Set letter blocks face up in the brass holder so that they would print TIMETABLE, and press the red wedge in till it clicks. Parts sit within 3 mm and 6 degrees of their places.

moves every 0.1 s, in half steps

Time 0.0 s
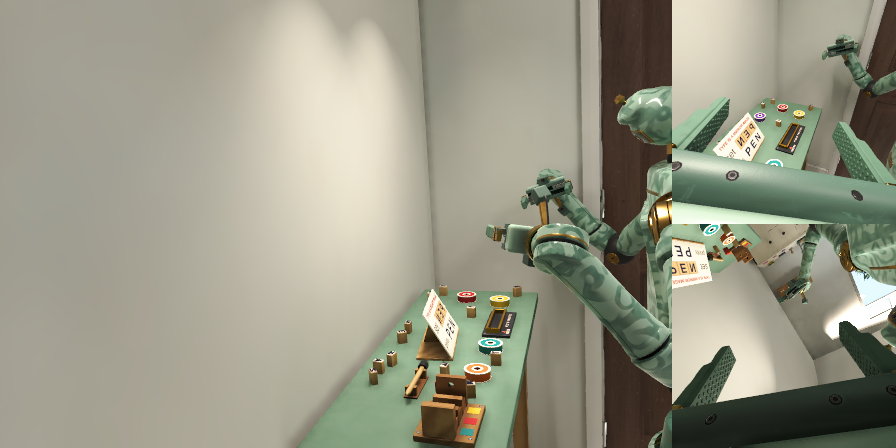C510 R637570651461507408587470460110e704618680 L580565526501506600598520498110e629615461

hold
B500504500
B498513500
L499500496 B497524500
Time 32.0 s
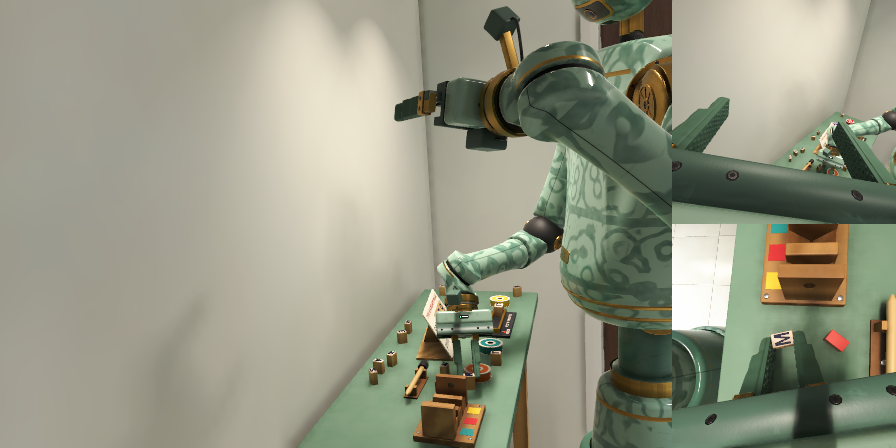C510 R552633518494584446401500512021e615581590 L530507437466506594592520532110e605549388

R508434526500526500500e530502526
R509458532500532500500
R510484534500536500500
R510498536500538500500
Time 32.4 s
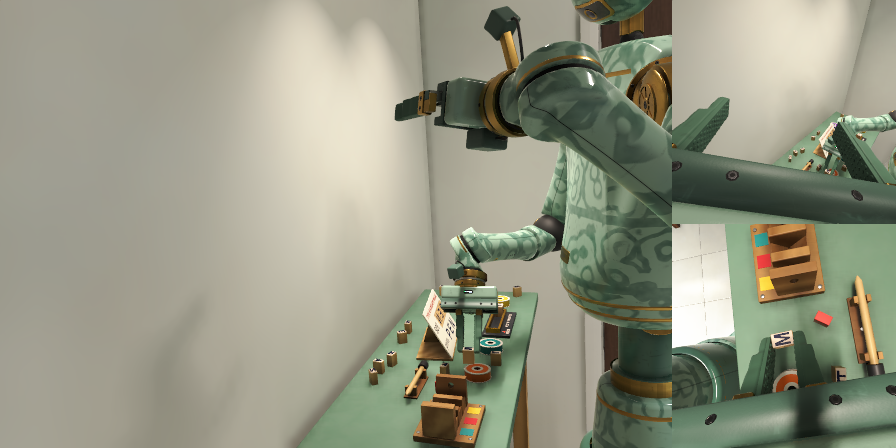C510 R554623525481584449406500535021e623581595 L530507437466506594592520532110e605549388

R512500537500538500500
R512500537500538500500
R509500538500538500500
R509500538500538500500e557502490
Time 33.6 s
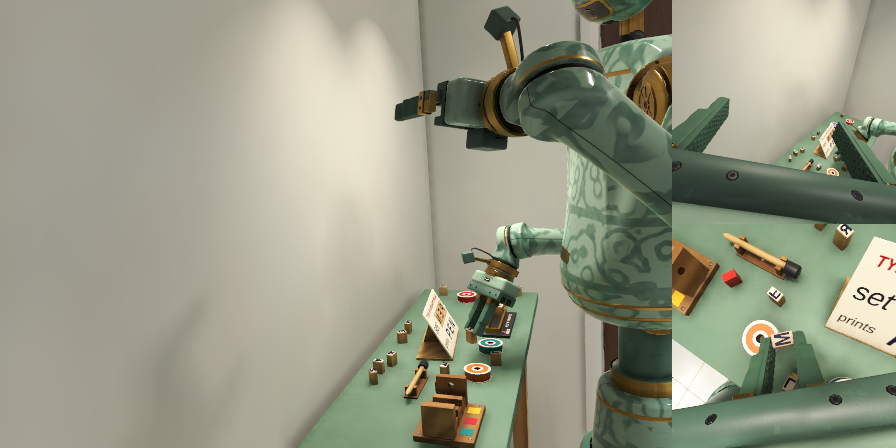C510 R562624551449584482468500595021e657581587 L530507437466506594592520532110e605549388

R513500539500538500500
R513500539500538500500
R515500539500538500500
R515500539500538500500
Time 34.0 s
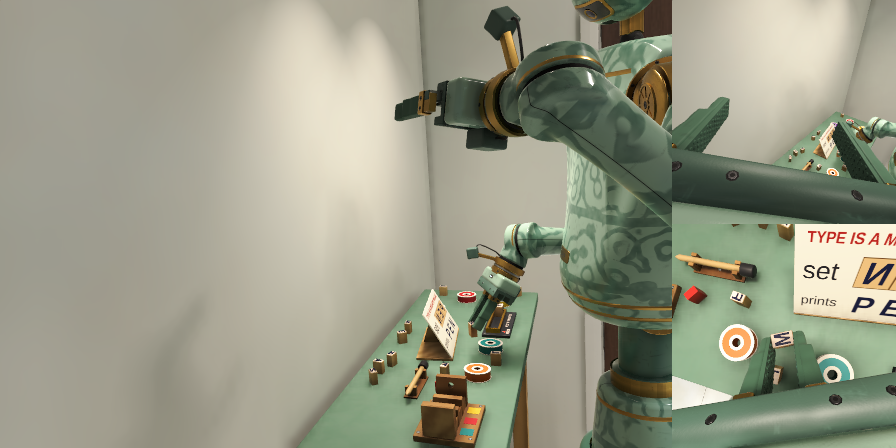C510 R565624559446584498497501600021e665580579 L530507437466506594592520532110e605549388

R515500539500538500500
R515498539502538500500
R515498539502538500500
R515500539500538500500
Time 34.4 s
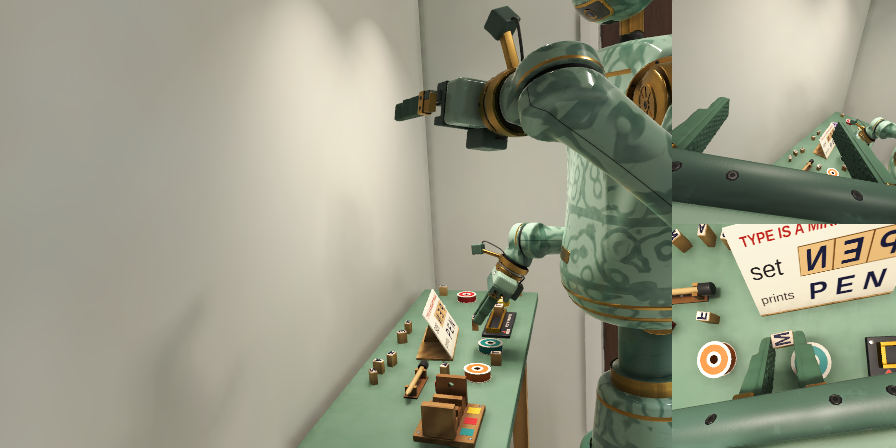C510 R569624568448584514526500596021e669578569 L530507437466506594592520532110e605549388

R515500539500538500500
R517500540500538500500
R517498540500536500500e500496465
R517498540500538500500e496500487
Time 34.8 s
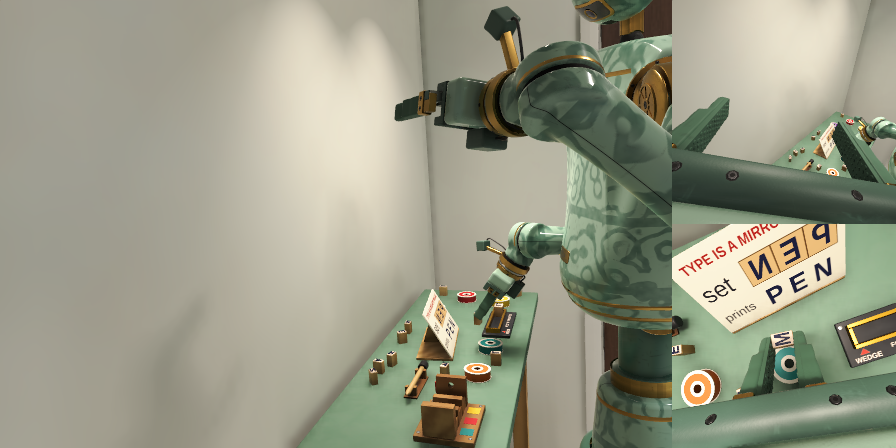C510 R572624577454584528553501585021e670577560 L530507437466506594592520532110e605549388

R518500538500538500500e493502503
R517500540500538500500e492504509
R519500540500538500500e490506500
R520500538500538498500e488506498
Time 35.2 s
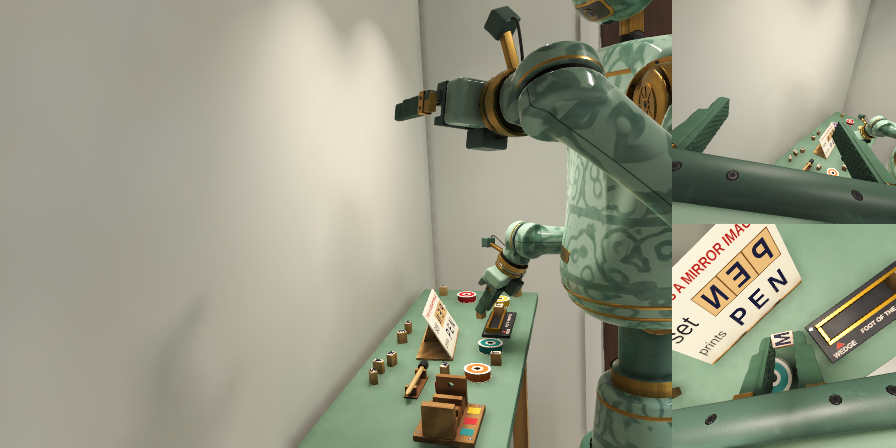C510 R576624586464584541576501565021e668578560 L530507437466506594592520532110e605549388

R520500536500538498500e485506503
R520500538500538500500e484508509
R520500538500538500500e484510511
R520500538500536500500e482508511
